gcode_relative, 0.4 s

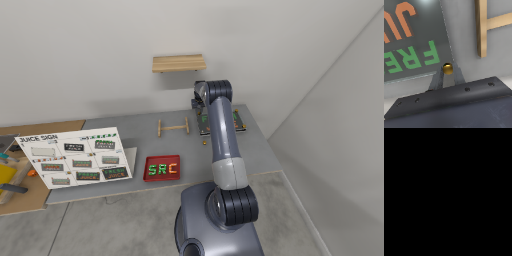R 679 -3 64, 0 0 -100, -5 100 0, 25. Base. Head -8 52. Camera 16 143 749, 61 -9 -79, -14 -99 0

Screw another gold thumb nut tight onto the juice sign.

G91 G1 X0.2 Y-0.2 Z3.3 A0.0 B0.0 C0.0 S14.8
